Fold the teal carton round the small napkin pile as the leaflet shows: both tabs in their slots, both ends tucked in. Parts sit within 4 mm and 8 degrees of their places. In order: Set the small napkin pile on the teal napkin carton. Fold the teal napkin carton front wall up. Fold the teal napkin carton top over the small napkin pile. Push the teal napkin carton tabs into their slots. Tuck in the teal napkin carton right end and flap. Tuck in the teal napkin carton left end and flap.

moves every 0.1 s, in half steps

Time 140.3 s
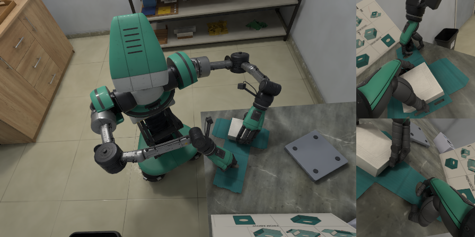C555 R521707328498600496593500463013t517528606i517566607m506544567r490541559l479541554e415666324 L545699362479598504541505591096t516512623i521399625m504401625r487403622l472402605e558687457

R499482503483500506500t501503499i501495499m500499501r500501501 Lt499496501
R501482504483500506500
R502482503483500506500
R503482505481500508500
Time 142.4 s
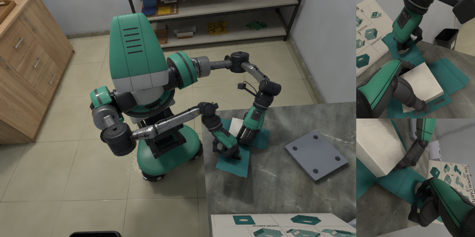C555 R522694331480585451593500462013t517527607i517565608m506545564r490543557l478542551e428651336 L545699362479598503541506591096t516513622i521400626m504401625r487403622l472402606e558687457

R506482513481498508500e524498518
R506484513481500508500e520494520 Lt498495501r501502500l500499500
R505486511483500506500
R504488509484500505500
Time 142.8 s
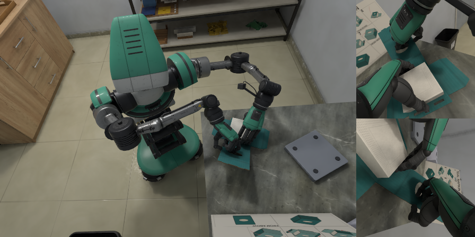C555 R523690333476576440593500463013t517527607i517565608m506545564r490543557l478542551e433650340 L545699362478598504541506591096t516512623i521399625m504401625r488403622l472401605e558688457

R503492508491500504500 Ll499497499
hold
hold
Lt499498501l500501500
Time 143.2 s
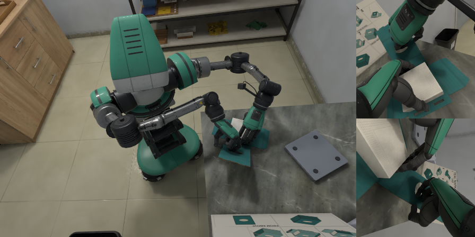C555 R523689334474573437593500463013t517527607i517565608m506545564r490543557l478542551e434649342 L545699362478598504541506591096t515511623i521399625m504401625r488403622l472400605e558688457

hold
R499500498502500499500 Lr500502500l500501501
R497504495508500497500
R496510491514500493500
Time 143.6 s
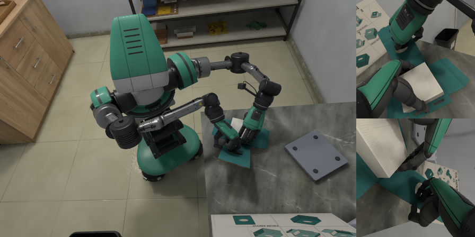C555 R523690334476576440593500463013t517527607i517565608m506545564r490543557l478542551e433650341 L545699362478598504541505591096t515514622i521399625m504401625r488403621l472401605e558688457

R495516484522500490500 Lt500495501l500498499
R494522483528500489500
R492522484530500488500
R493524486530500488500
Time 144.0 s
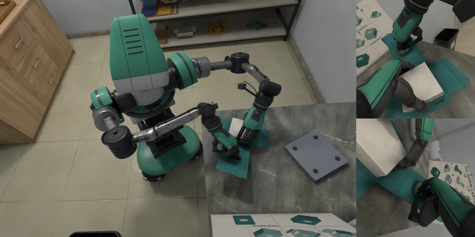C555 R522695331483589457593500463013t517528607i517565608m506545564r490543557l478542551e428655334 L545699362478598504541505591096t516511623i521399625m504401625r488403621l472399604e558688457

R494524487528500489500
R495522489525500491500
R497516492519500492500
R498510497511500495500t501505498i501495498m500500499
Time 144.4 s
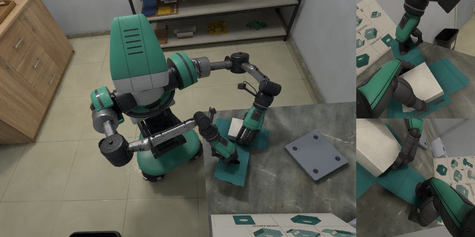C555 R521699329488595471593500463013t517528607i517565608m506545564r490543557l478542551e423661329 L545699362478598504541505591096t516511623i521399625m504401625r488403621l472399604e558688457

Ri501496498m500500501r500500501l501499501
R500500500
Rt500504498m500500503r500499502l501499502
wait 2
L500500500
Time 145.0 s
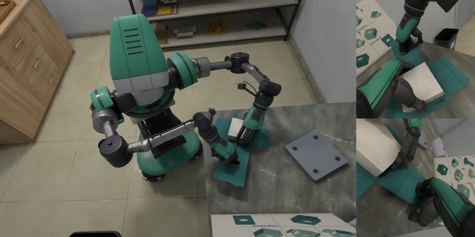C555 R521700329489596473593500463013t517528607i518565608m506545566r490542559l479541553e422661328 L545699362479598504541505591096t516511623i521399625m504401625r488403621l472399604e558688456

hold
hold
Rm500499501r500500501l500500501
L500500500
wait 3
Lr499502501
R500500500t500502499i500498499 Lt500499501i500501500r500501500
Rt500499500i500500501 Lt500501500i500499500r501500500
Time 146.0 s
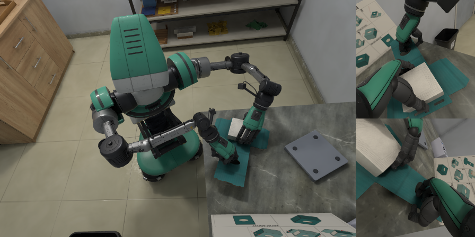C555 R521700329489596473593500463012t517528607i518566608m506544567r490542560l478541554e422661328 L545699362479598504541505591096t516513623i521399625m504401625r488403622l472399604e559688456

Ri500501500 Lm500499500r500499500l500499500
Rt500498500i500502500 Lt500499500i500499500m500498500r500498500l500498499
Rt500497500i500503500 Lt500501500i500499500m500497500r500497500
Rt500496500i500504500 Lt500502499i500498499m500496500r500496500l500497498
